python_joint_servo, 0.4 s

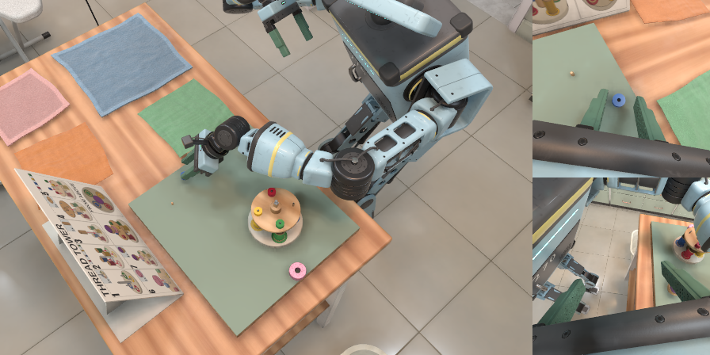R joints 101 32 -33 123 -61 89 -30, 326 -61 275, -21 74 -64, 83 48 28, 110. L joints 118 20 -94 75 -112 54 41, 711 49 68, 60 -25 -76, -39 -92 0, 39. Torso joints 416. Base. Camera 816 772 1202, -22 -46 -86, -90 43 0
right.servo_j([1.757, 0.555, -0.568, 2.139, -1.069, 1.550, -0.527])
right.gripper.move(0.110)
left.servo_j([2.059, 0.341, -1.634, 1.302, -1.961, 0.951, 0.710])
left.gripper.move(0.039)
torso.move(0.416)
base.move(0.000, 0.000, 0.000)

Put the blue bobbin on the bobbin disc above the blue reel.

right.servo_j([1.756, 0.555, -0.568, 2.141, -1.069, 1.549, -0.526])
left.servo_j([2.035, 0.314, -1.662, 1.247, -1.966, 0.903, 0.701])
